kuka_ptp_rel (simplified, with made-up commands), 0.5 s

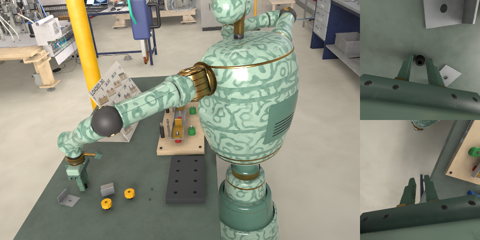R joints 123 69 -115 134 -114 101 -134, 338 -281 1079, 0 0 -100, 25 97 0, 20. L joints 78 88 -106 83 -103 65 -158, 329 604 877, 2 -1 -100, -71 70 -2, 31. Torso joints 382. Base. Camera -673 888 1693, 67 -54 -50, -66 -75 -8

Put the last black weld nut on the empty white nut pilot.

R: PTP_REL {A1 0.07, A2 0.19, A3 -0.02, A4 0.16, A5 -0.05, A6 0.05, A7 -0.04}
L: PTP_REL {A1 1.46, A2 1.79, A3 1.59, A4 2.18, A5 -2.30, A6 3.54, A7 -0.37}
L: GRIP(0.2)
